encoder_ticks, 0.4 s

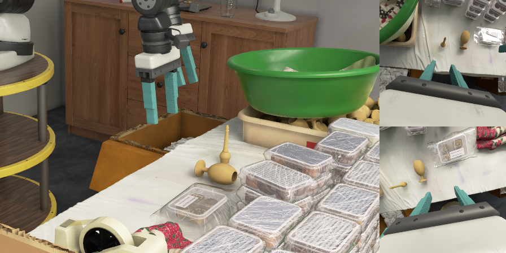R joints -13 51 -6 72 -2 53 13, 742 -39 911, 10 6 -99, -4 -100 -6, 68. L joints 9 29 3 111 -10 15 -7, 665 203 925, 41 -7 -91, -14 -99 2, 44. Camera 1452 -1201 1352, -45 83 -33, 87 50 5
1897,2629,1980,2865,2020,2646,2200,68,2146,2382,2077,3313,1934,2219,1967,44

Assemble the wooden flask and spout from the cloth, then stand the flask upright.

1858,2745,1985,2750,2035,2615,2258,68,2241,2513,2155,3302,1897,1968,1896,44
